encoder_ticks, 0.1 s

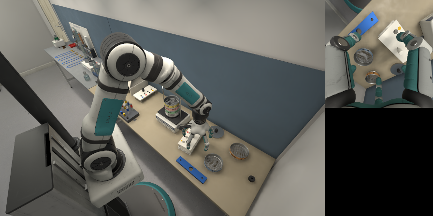R joints 6 24 120 1 37 -19, 508 -47 974, -1 1 -100, 98 22 0, 133, tips 0 -75 147, 71 -23 147, 44 60 147, -44 60 147, -71 -23 147. Torso joints 751. Base. Camera 139 -397 1696, 33 64 -69, 85 -53 -9
2119,2317,3408,2054,2471,1830,133,0,-75,147,71,-23,147,44,60,147,-44,60,147,-71,-23,147,751,0,0,2048

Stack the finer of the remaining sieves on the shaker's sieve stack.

2174,2384,3360,2047,2448,1782,133,0,-75,147,71,-23,147,44,61,147,-44,60,147,-71,-24,147,751,0,0,2048
